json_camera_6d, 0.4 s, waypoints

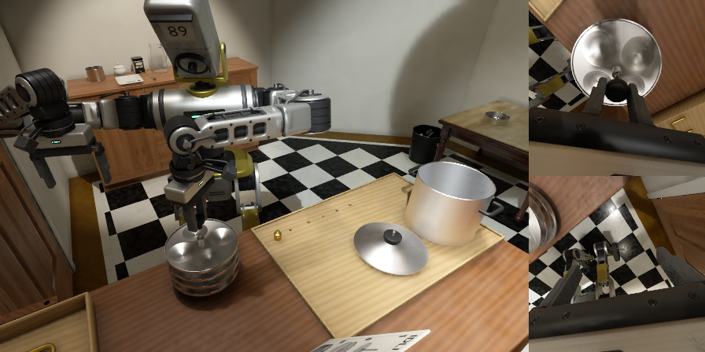R -417 8 693, 2 84 55, -99 9 -11, 110. L -149 99 684, 1 84 55, -36 52 -78, 30. Base. Camera 638, -2 -84 -55
{"right": {"position": [-0.417, 0.008, 0.693], "rotation": [0.138, 0.541, -0.829, -0.990, 0.090, -0.107], "gripper": 0.110}, "left": {"position": [-0.149, 0.099, 0.684], "rotation": [0.934, 0.184, -0.306, -0.357, 0.515, -0.779], "gripper": 0.030}, "base": [0.000, 0.000, 0.000]}

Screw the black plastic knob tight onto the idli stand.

{"right": {"position": [-0.417, 0.008, 0.693], "rotation": [0.138, 0.542, -0.829, -0.990, 0.090, -0.106], "gripper": 0.110}, "left": {"position": [-0.149, 0.109, 0.691], "rotation": [0.934, 0.184, -0.306, -0.356, 0.515, -0.779], "gripper": 0.000}, "base": [0.000, 0.000, 0.000]}
